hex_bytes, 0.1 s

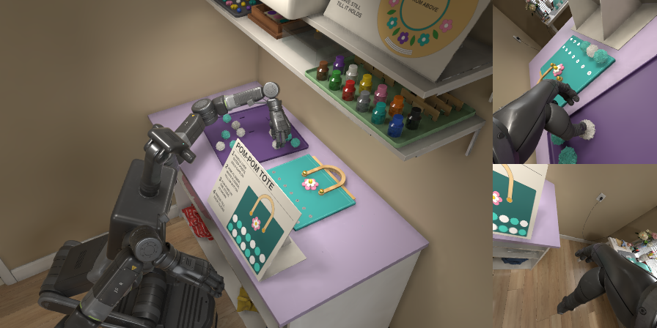R -156 1016 620, 0 100 0, 100 0 -6, 96, tips 15 -12 123, 21 106 124, 4 106 125, -13 107 122, -28 104 102. L 101 1188 1420, 0 100 0, -34 0 94, 44, tips 15 -17 124, 24 -76 125, 7 -76 125, -10 -41 66, -21 -39 60. Base. Camera 2060, -2 68 73, 100 3 0

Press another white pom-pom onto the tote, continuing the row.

8008008008008008000008008008008008008008008008008008008008008008007DB8528087F17EC7E38AE800800800800800800800800800800800800800800800800800800
